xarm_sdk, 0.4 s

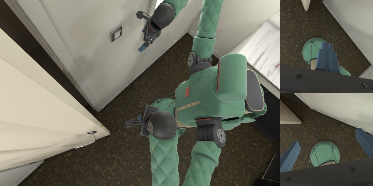R 488 -258 1324, 28 -10 -95, -18 -98 5, 110. L 512 165 1353, 20 -24 -95, -19 -96 20, 0. Camera 602 257 2010, -13 -30 -95, -99 2 13
right.set_servo_cartesian([487.8, -257.8, 1324.5, 177.0, -17.4, -9.6])
right.set_gripper_position(850)
left.set_servo_cartesian([511.8, 164.9, 1352.6, 167.9, -13.6, -8.2])
left.set_gripper_position(0)

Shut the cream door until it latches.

right.set_servo_cartesian([526.6, -269.4, 1298.4, 176.8, -33.6, -18.7])
left.set_servo_cartesian([584.1, 202.4, 1313.6, 158.1, -27.4, -13.0])
left.set_gripper_position(1)
